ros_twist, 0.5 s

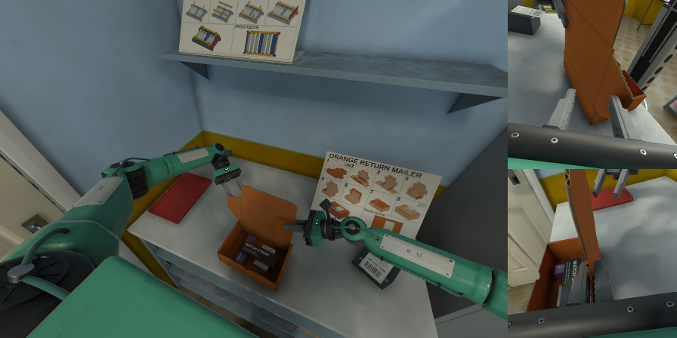R 520 77 176, -1 91 -42, 100 -1 -4, 7. L 576 306 175, -51 -76 -41, -84 54 4, 45. Base. Camera 134 34 766, 68 31 -66, 41 -91 0

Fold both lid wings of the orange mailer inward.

right_twist: {linear: {x: -0.001, y: 0.000, z: 0.000}, angular: {x: 0.00, y: 0.00, z: 0.00}}
right_gripper: {position: 0.006}
left_twist: {linear: {x: -0.072, y: -0.021, z: 0.004}, angular: {x: -0.01, y: 0.02, z: 0.00}}
left_gripper: {position: 0.045}
cmd_vel: {linear: {x: 0.000, y: 0.000}, angular: {z: 0.000}}
